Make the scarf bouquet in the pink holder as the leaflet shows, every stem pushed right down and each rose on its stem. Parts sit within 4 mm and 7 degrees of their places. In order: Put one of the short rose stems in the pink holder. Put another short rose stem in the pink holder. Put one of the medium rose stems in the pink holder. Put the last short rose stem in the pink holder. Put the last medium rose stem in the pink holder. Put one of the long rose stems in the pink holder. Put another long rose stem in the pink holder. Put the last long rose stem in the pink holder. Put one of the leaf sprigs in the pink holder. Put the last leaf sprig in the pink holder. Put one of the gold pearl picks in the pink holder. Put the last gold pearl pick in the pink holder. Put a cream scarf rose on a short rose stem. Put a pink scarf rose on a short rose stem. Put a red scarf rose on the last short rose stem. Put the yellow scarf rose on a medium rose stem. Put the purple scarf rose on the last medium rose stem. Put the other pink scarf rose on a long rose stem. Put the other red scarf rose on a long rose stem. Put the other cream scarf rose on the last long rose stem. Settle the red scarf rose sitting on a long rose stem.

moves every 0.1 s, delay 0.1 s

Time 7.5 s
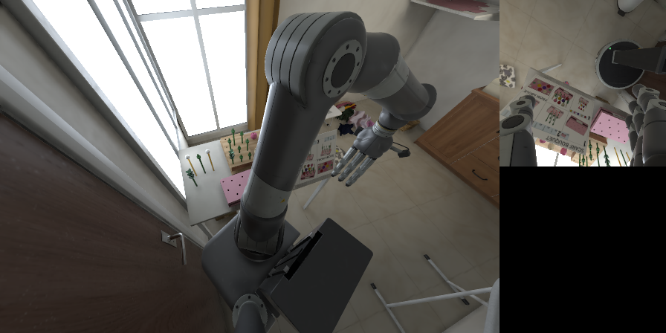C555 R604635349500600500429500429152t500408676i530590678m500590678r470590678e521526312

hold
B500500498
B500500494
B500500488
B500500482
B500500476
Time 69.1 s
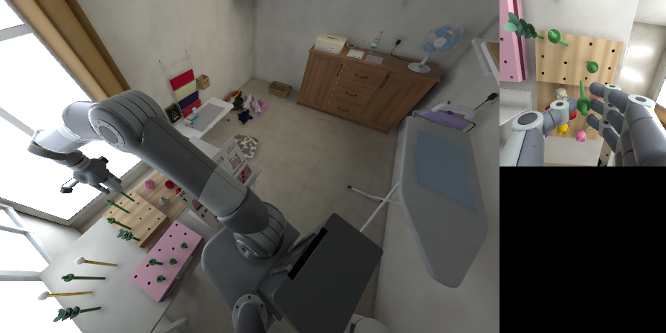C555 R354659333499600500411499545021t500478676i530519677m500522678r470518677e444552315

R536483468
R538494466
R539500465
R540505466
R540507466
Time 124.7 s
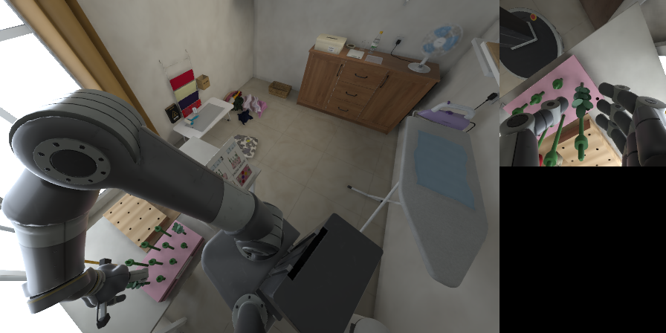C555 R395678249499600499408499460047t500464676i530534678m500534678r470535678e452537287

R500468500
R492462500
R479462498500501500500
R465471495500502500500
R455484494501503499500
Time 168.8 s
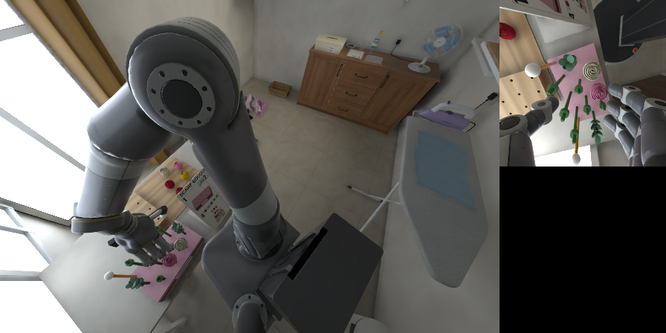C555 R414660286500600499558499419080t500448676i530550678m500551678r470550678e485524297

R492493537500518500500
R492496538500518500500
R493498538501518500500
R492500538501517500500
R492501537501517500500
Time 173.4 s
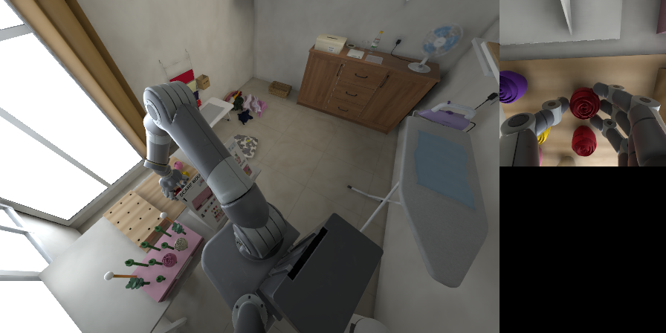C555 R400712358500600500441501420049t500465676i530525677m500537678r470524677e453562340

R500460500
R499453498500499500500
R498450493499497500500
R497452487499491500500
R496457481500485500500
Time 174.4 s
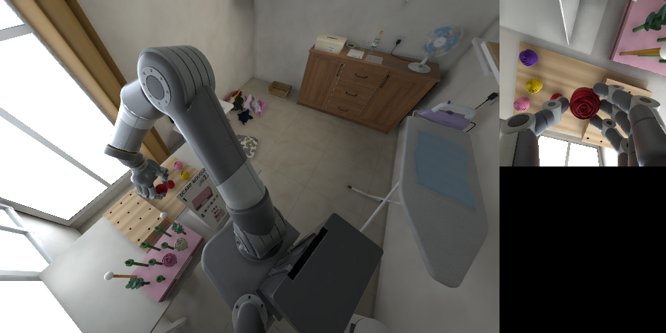C555 R394671336499600500478500402049t500465676i530525677m500537679r470523677e469538322

R491486454500482500500
R495487454500482500500
R497487454499483500500
R501487455499483500500
R503487455499482500500
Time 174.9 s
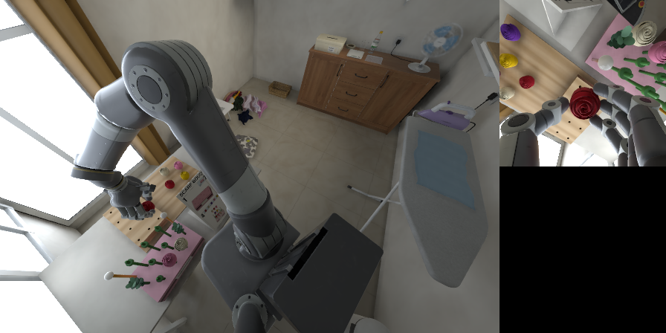C555 R392663310499600500512500401049t500465676i530525677m500537679r470523677e470533313

R507488454499482499500
R509488454500482499500
R511488455500482500500
R513488456499483500500
R516490456499483499500
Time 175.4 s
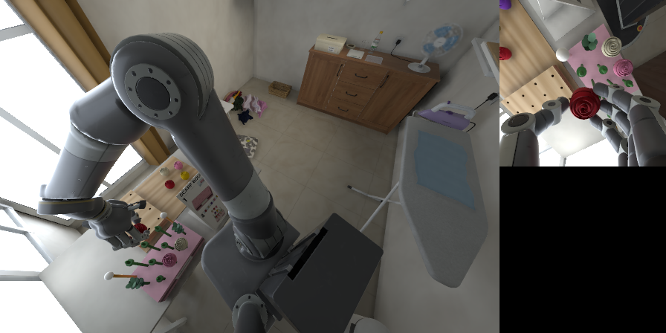C555 R397656285500600500546500411049t500465676i530525677m500537679r470523677e475528304

R517492456499482499500
R516496456499482500500
R516502457499483500500
R516513460499483499500
R514524465499483499500
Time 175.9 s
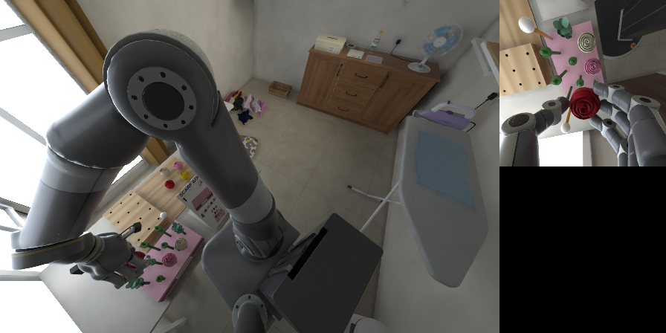C555 R407657261501600499573499432049t500465676i530525677m500537679r470523677e475527298

R509536474499488500500
R506543484499493500500
R503541493
R501533498500499501500
R500522500500500501500
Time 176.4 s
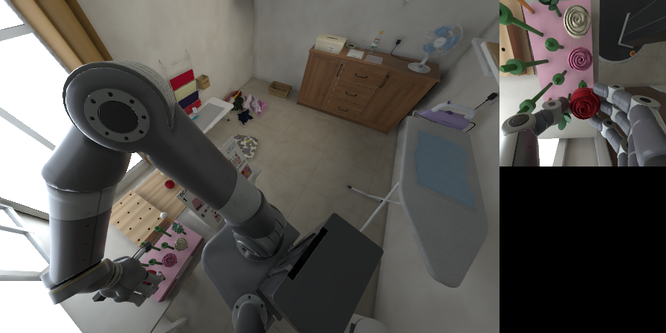C555 R410677253501600499582498442049t500465676i530525677m500537679r470523677e458535298

R500511501
R500504501
hold
hold
hold
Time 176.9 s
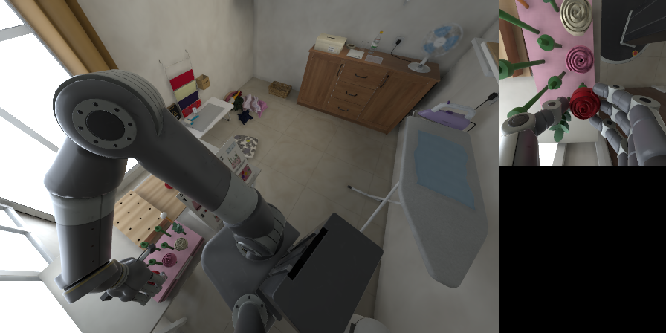C555 R410680253501600499581499442049t500465676i530525677m500537679r470523677e456536298

R500501501
R499503500
R499505500
R499506500
R499505500
R499505500
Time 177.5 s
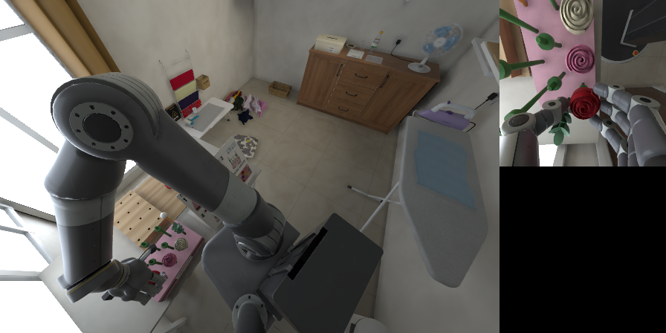C555 R410683253501600499581499442049t500465676i530525677m500537679r470523677e454538298

R500505500
R500505500
R501505500
R500506500
R500506500
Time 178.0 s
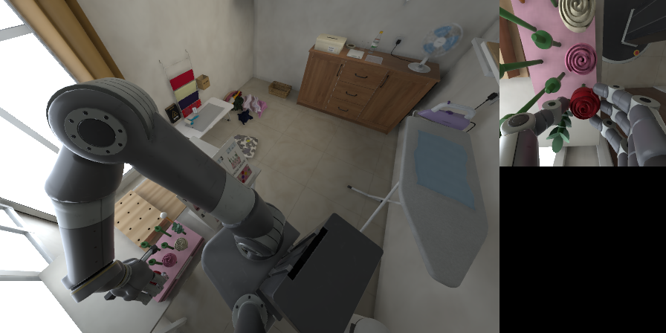C555 R409686253501600499581499442049t500465676i530525677m500537679r470523677e451539298

R500505500
R501505500
R501505500
R500505500
R500504500
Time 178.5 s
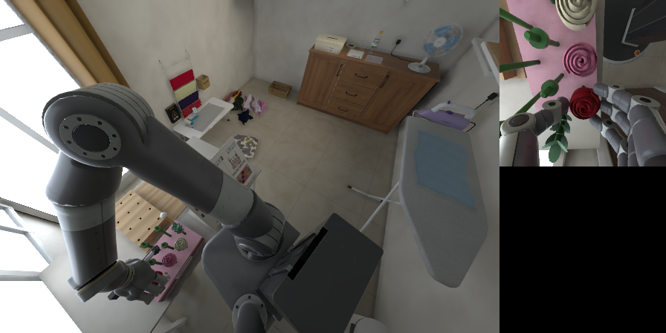C555 R409689253501600499581499442049t500465676i530525677m500537679r470523677e449541297

R500502500
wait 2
Rt500505499m500492499
Rt500501500i500499500m500498500
Rt500499500i500501500m500501500r500501500
Rt500498500i500503500m500502500r500503500
Rt500496500i500504500m500504500r500504500
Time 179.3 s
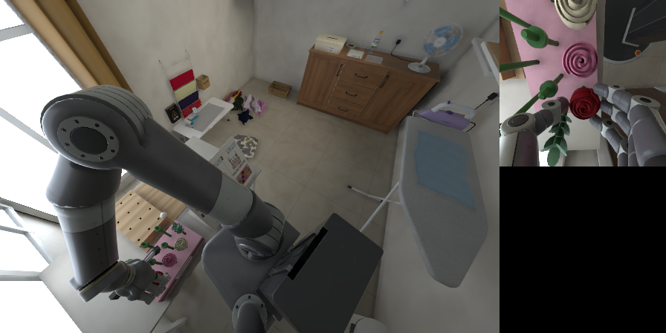C555 R409690253501600499581499442052t500464676i530526678m500539679r470524677e449541297

Rt500494500i500508500m500505500r500508500
Rt500486500i500518501m500513500r500520501
Rt500486500i500521500m500513499r500522501
Ri500516500m500508499r500518501
Rm500501499
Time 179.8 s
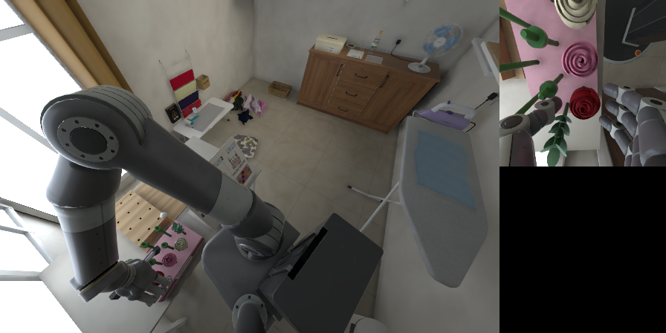C555 R409690253501600499581499442079t500450676i530547678m500552678r470547678e448541297

Rm500498500
hold
Ri500501500
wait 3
R500497500
R500492500
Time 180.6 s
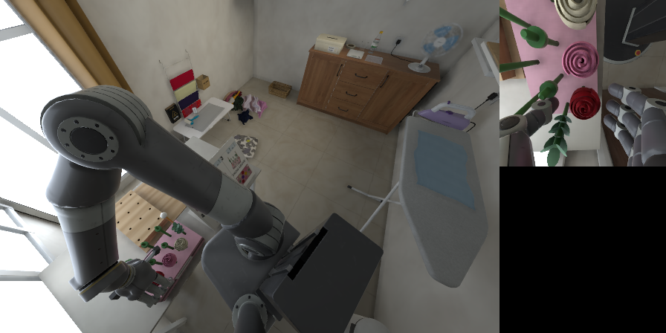C555 R409689253501600499581499442079t500448676i530550678m500551678r470550678e449541297

R500483501
R500470501
R499460504
R497456513500502500500
R494457523500503499500
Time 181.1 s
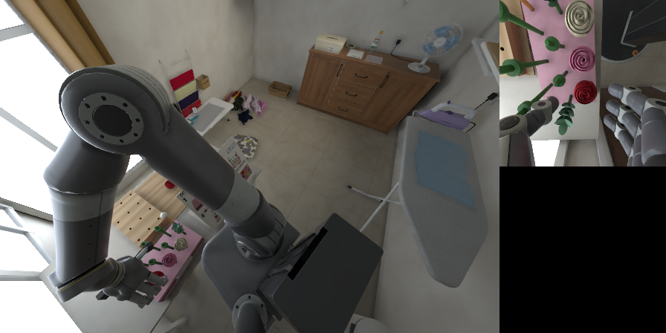C555 R409672256500600499581500441079t500448676i530550678m500550678r470550678e463532300

R491465534500505499500
R488474543500507499500
R486483548500508499500
R486491550500509499500
R486497551500509500500
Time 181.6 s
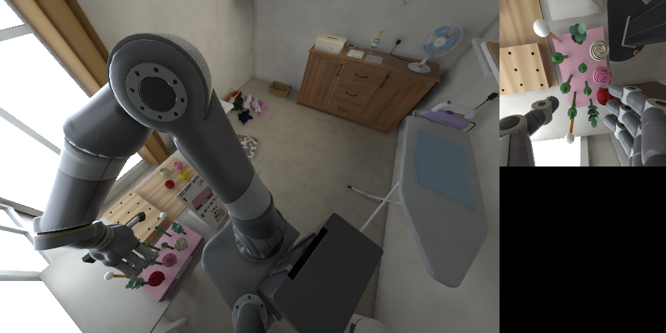C555 R402659278501600498572498431079t500448676i530550678m500550678r470550678e475529305

R486501551501510500500
R487502552501511500500
R488503552501511500500
R490503552501511500500
R492503552501511501500
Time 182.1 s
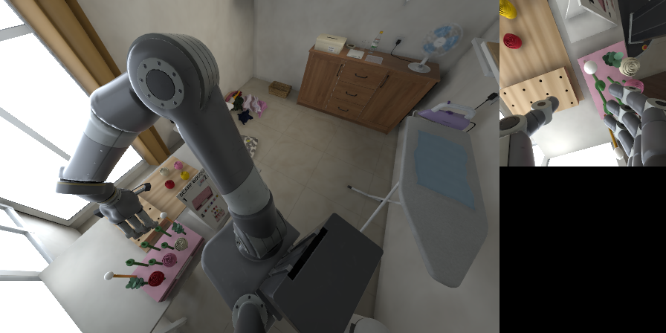C555 R395660307501600499557498418079t500448676i530550678m500550678r470550678e474532315

R494504552501512501500
R496504552501512500500
R498503553501511500500
R500503553501511500500
R503503552501512500500
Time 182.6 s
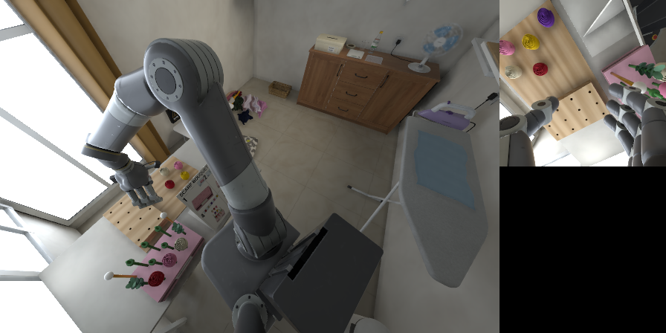C555 R393662336500600499537499407079t500448676i530550678m500550678r470550678e473537325

R505504552501511500500
R508504552501510501500
R510506551501510501500
R510509551501509500500
R510515549500509500500
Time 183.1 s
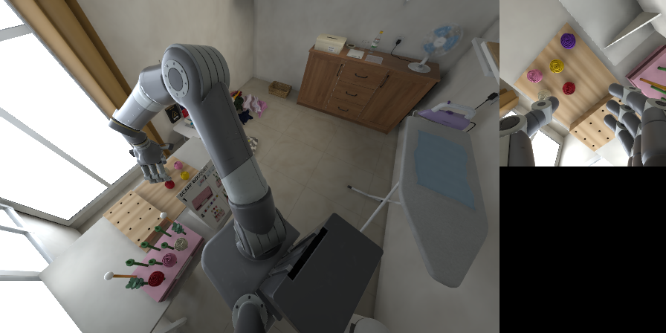C555 R397665365500600500518500402079t500448676i530550678m500550678r470550678e474543335

R509523545500508500500
R509531540501507500500
R506539529501505500500
R504546519501503500500
R502551510
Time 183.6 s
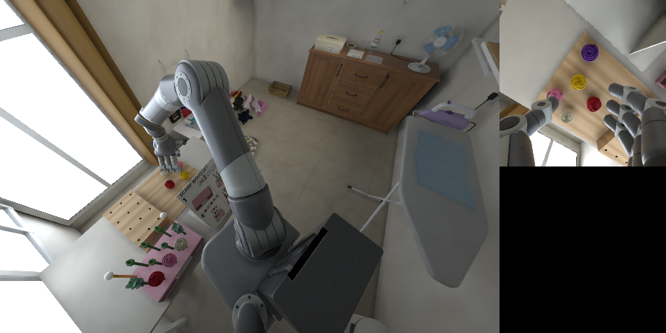C555 R401684385501600499506499400079t500448676i530550678m500550678r470550678e471556348

R500549503
R500543500501500501500
R500533499
R500521499
R500511498
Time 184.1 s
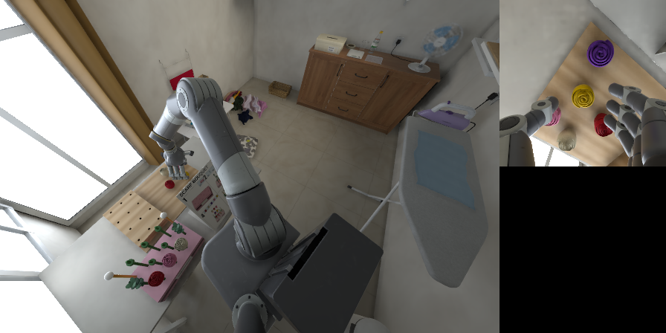C555 R401705386501600500506500400079t500448676i530550678m500550678r470550678e465568354

hold
hold
R500500500
hold
R499502500t500506500i500494500m500494500r500494500
R497508500t500512500i500488500m500488500r500488500
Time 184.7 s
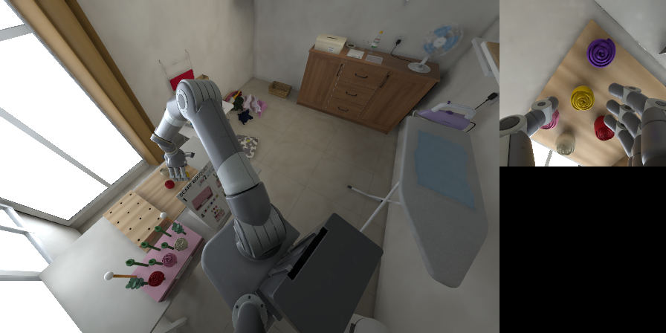C555 R401706386500600500506500400079t500448676i530550678m500550678r470550678e465568354

R495514500t500512500i500488500m500488500r500488500
R495518500t500512500i500488500m500488500r500488500
R496518501t500512500i500488500m500488500r500488500
R498514500t500512500i500488500m500488500r500487500
R499509500t500499500i500488500m500501500r500487500
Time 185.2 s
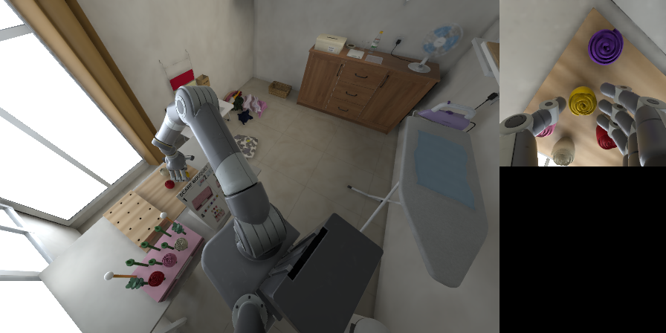C555 R399714386500600500506500400050t500463676i530533678m500536678r470533678e461575356

Ri500488500r500487499
Rt500503499i500501500m500497499r500500499
Rt500509498i500503499m500494499r500502499
Rt500513497i500502499m500493499r500502499
Rt500513497m500492498r500499499
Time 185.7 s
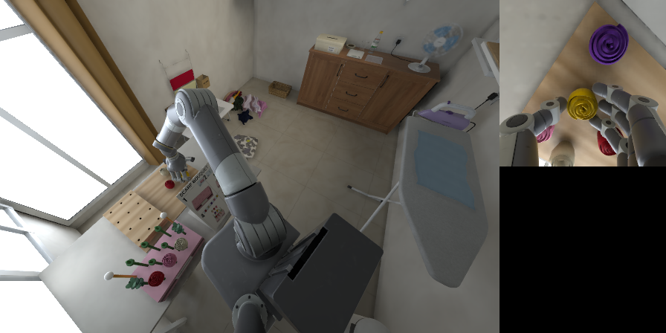C555 R399716386500600500506500400050t500464676i530526678m500537678r470524677e461576356

Rt500510498m500490499
R500498500m500489498
R500492500i500499500m500488498r500498500
R500482500
R500469500
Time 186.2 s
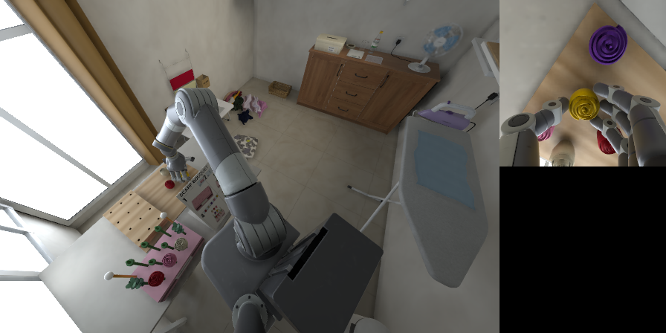C555 R399713386500600500506500400049t500466675i530525677m500539679r470524677e462573355

R500459499
R501453495
R501450490
R502452481500501499500
R503456473499502499500
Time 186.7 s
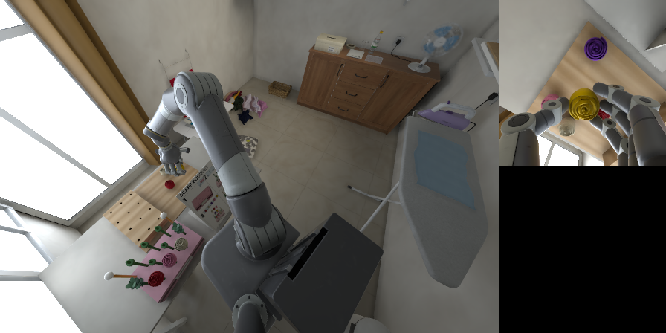C555 R399689383500600501506501400049t500466675i530525677m500538679r470524677e469556347

R504461465499502500500
R505466461499502500500
R505471457499502499500
R505476454499502499500
R505480452499502499500
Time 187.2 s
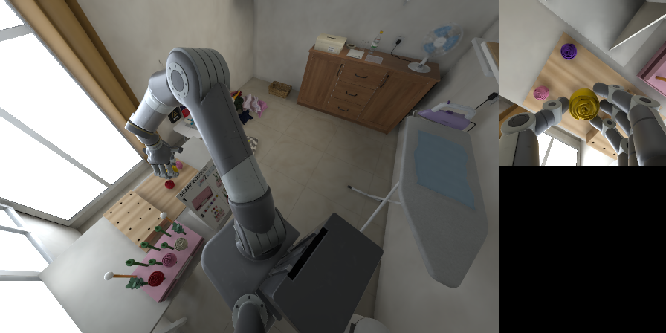C555 R402670362500600500502500400049t500466675i530525677m500538679r470524677e476540331

R505482450499502500500
R506483450499502500500
R506483450499503499500
R506483451499503499500
R505484451499502500500
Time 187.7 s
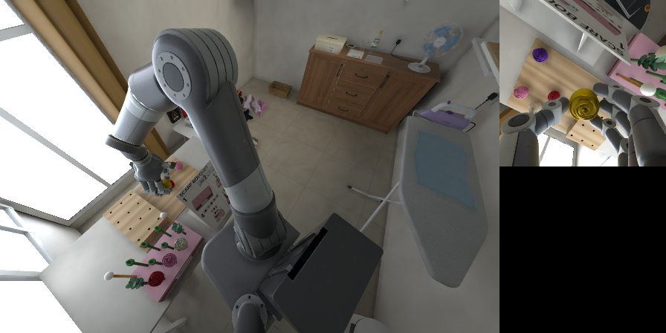C555 R405660334500600500497500400049t500466675i530525677m500538679r470524677e481529313

R505484450499502500500
R506484450499503499500
R506486449
R505491449499502500500
R506497449499502500500
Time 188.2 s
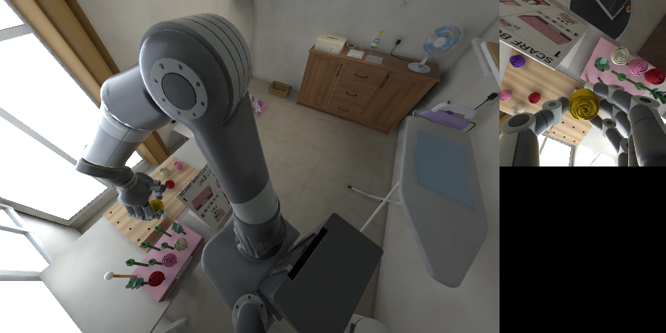C555 R409652306500600500493500400049t500466675i530525677m500538679r470524677e488523296

R506506451499502500500
R505521457
R504532467
R501535481i500498499r500497499
R500531492499500500500
